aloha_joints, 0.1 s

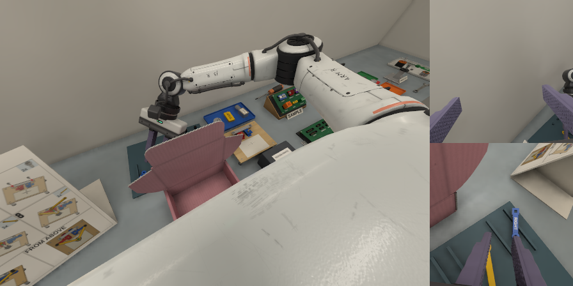R joints 87 27 -100 88 -60 57 -83, 439 22 82, -21 55 -81, 78 59 20, 32. L joints 36 73 28 122 -73 79 0, 407 295 514, 77 -58 -28, -62 -77 -13, 128. Torso joints 391. Base. Head -30 54. Camera 133 -37 510, 50 -30 -81, -51 -86 0
[0.624, 1.269, 0.494, 2.122, -1.273, 1.373, -0.007, 1.00, 1.512, 0.478, -1.753, 1.531, -1.050, 1.002, -1.444, 0.25, 0.391, 0.000, 0.000, 0.000, -0.530, 0.947]

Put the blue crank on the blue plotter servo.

[0.624, 1.268, 0.494, 2.123, -1.273, 1.373, -0.006, 1.00, 1.457, 0.356, -1.709, 1.395, -1.026, 1.030, -1.548, 0.25, 0.391, 0.000, 0.000, 0.000, -0.530, 0.946]
